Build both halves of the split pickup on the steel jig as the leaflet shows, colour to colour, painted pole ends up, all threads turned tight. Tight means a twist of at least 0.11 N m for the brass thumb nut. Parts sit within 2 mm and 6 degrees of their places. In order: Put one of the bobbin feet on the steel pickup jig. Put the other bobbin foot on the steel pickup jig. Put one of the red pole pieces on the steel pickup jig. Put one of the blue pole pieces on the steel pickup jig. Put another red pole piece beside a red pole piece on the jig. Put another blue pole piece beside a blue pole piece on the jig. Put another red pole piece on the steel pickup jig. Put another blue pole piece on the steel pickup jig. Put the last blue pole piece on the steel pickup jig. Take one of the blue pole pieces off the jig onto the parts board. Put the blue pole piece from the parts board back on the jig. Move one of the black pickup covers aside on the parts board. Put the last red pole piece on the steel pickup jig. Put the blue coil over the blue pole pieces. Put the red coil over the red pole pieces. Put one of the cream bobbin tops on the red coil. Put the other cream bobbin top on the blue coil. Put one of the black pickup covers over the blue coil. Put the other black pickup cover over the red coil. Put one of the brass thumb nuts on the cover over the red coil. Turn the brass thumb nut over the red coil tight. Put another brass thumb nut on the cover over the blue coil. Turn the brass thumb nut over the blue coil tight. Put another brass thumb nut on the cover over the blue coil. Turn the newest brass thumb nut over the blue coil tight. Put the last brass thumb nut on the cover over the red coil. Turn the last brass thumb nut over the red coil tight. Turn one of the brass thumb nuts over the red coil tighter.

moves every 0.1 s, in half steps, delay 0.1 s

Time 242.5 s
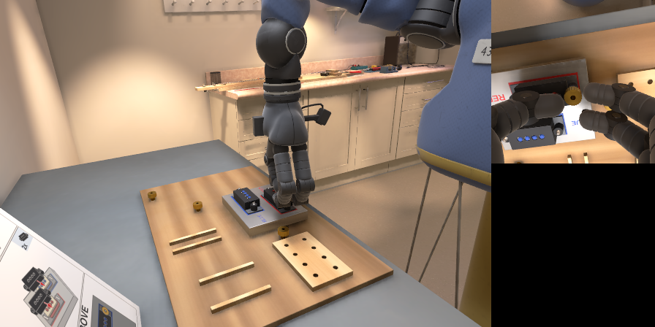C522 R514569375500600500530500405017t500479659i515519661m485518659e482440469

R506498494500406500500e502496498
R506498494500404500500
R506498496500404500500e502496498
R508498496500404500500
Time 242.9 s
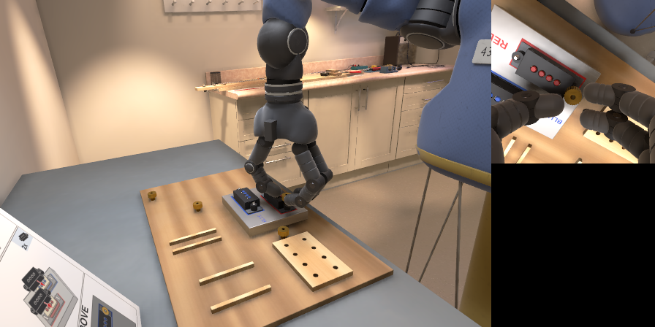C522 R515569374500600500586500449017t500479659i515519661m485518660e483438467

R508496496500404500500
R508496498500404502500e502496500
R508498500500404502500e504492500
R508498500500406500500e504496502
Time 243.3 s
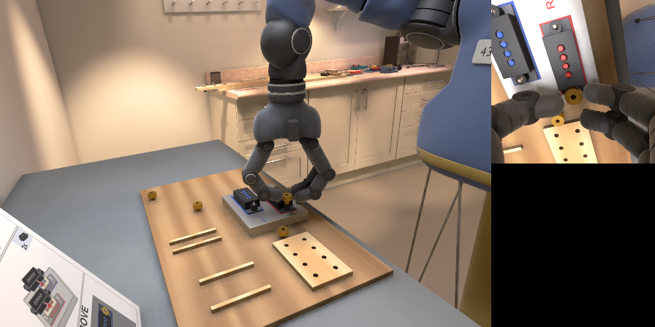C522 R516569374500600500598500520017t500479659i515519661m485518660e483437466

R508498502502406500500e500500506
R506498502502406500500e500500506
R506498502500408500500
R506498504500408500500e502500510
